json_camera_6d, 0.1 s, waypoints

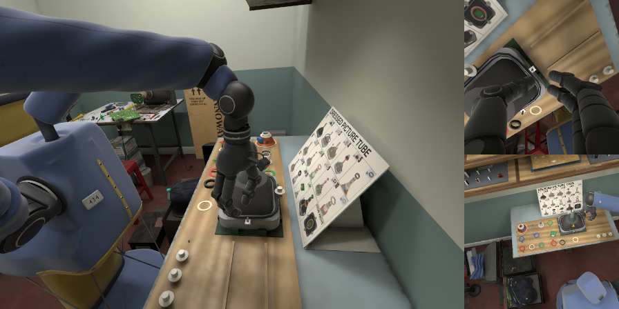R 19 125 562, 4 89 45, -74 33 -59, 23, tips 0 -24 177, 15 22 178, -15 22 178. Base. Camera 522, -8 -88 -48
{"arm": {"position": [0.019, 0.125, 0.562], "rotation": [0.671, 0.304, -0.676, -0.740, 0.328, -0.587], "gripper": 0.023, "thumb": [0.000, -0.024, 0.177], "index": [0.015, 0.022, 0.178], "middle": [-0.015, 0.022, 0.178]}, "base": [0.000, 0.000, 0.000]}

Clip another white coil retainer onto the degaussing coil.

{"arm": {"position": [-0.018, 0.145, 0.561], "rotation": [0.535, 0.372, -0.758, -0.844, 0.259, -0.469], "gripper": 0.024, "thumb": [0.000, -0.023, 0.177], "index": [0.015, 0.022, 0.178], "middle": [-0.015, 0.021, 0.178]}, "base": [0.000, 0.000, 0.000]}
